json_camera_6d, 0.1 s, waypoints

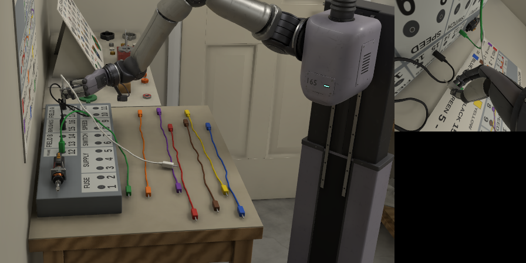R -356 -110 1786, -98 12 17, -12 37 -92, 8, tips 13 30 104, 21 50 105, 6 50 105, -8 36 47. Base. Camera 1700, 5 -90 -42
{"arm": {"position": [-0.356, -0.110, 1.786], "rotation": [0.174, 0.921, 0.348, -0.118, 0.370, -0.921], "gripper": 0.008, "thumb": [0.013, 0.030, 0.104], "index": [0.021, 0.050, 0.105], "middle": [0.006, 0.050, 0.105], "ring": [-0.008, 0.036, 0.047]}, "base": [0.000, 0.000, 0.000]}

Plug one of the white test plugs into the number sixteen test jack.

{"arm": {"position": [-0.361, -0.083, 1.798], "rotation": [0.172, 0.921, 0.349, -0.118, 0.371, -0.921], "gripper": 0.000, "thumb": [0.015, 0.049, 0.096], "index": [0.018, 0.041, 0.102], "middle": [0.004, 0.041, 0.101], "ring": [-0.008, 0.035, 0.048]}, "base": [0.000, 0.000, 0.000]}
